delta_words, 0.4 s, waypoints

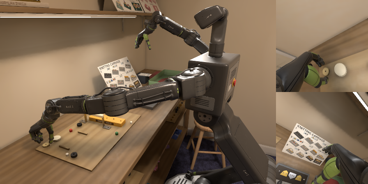R 31 189 1333, 0 100 0, -81 0 59, 96, tips 15 -12 123, 21 106 124, 4 106 125, -13 107 122, -28 104 102. L -451 534 735, 0 100 -1, 98 -1 -18, 39, tips 15 -20 125, 24 -74 125, 6 -74 125, -10 -40 66, -22 -39 60. Base. Camera 574, -1 37 93, 100 1 0

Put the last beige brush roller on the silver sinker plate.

R right 0 tipaway 0t500500500 L left 1 down 19 tipaway 0 close 1t500501500i499499500m500500500r500500500l500500500 B500500500
